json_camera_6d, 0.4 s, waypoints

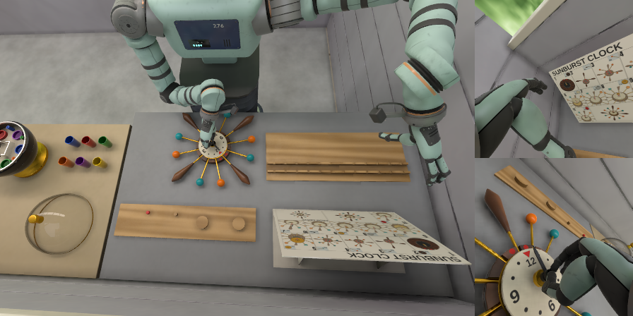R -100 -60 907, 6 36 93, -43 85 -30, 0, tips 14 31 89, 16 46 90, 5 37 61. L 370 3 531, 6 35 93, -57 -75 32, 81, tips 13 28 92, 18 -107 92, 4 -108 93. Base. Camera 1619, -6 -35 -93
{"right": {"position": [-0.100, -0.060, 0.907], "rotation": [0.900, 0.383, -0.210, -0.432, 0.850, -0.300], "gripper": 0.000, "thumb": [0.014, 0.031, 0.089], "index": [0.016, 0.046, 0.090], "middle": [0.005, 0.037, 0.061]}, "left": {"position": [0.370, 0.003, 0.531], "rotation": [-0.817, 0.554, -0.160, -0.574, -0.754, 0.320], "gripper": 0.081, "thumb": [0.013, 0.028, 0.092], "index": [0.018, -0.107, 0.092], "middle": [0.004, -0.108, 0.093]}, "base": [0.000, 0.000, 0.000]}

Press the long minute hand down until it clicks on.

{"right": {"position": [-0.100, -0.061, 0.907], "rotation": [0.903, 0.376, -0.206, -0.424, 0.853, -0.303], "gripper": 0.000, "thumb": [0.014, 0.034, 0.089], "index": [0.016, 0.044, 0.090], "middle": [0.005, 0.037, 0.060]}, "left": {"position": [0.370, 0.001, 0.531], "rotation": [-0.817, 0.554, -0.161, -0.574, -0.753, 0.322], "gripper": 0.081, "thumb": [0.013, 0.029, 0.092], "index": [0.018, -0.107, 0.092], "middle": [0.004, -0.108, 0.093]}, "base": [0.000, 0.000, 0.000]}
